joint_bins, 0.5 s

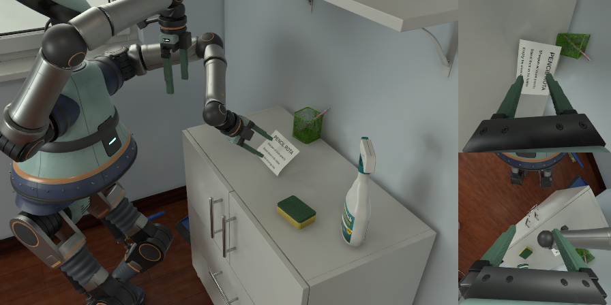R joints 145 -2 -106 69 -33 97 -114, 344 50 342, 0 0 -100, 0 100 0, 80. L joints 102 26 -115 101 57 -93 47, 542 220 75, 51 52 -68, 29 65 71, 49. Torso joints 251. Camera 834 -921 846, -28 78 -56, 94 33 -1

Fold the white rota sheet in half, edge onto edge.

128 128 128 127 128 129 128 255 129 144 152 113 161 138 155 254 127
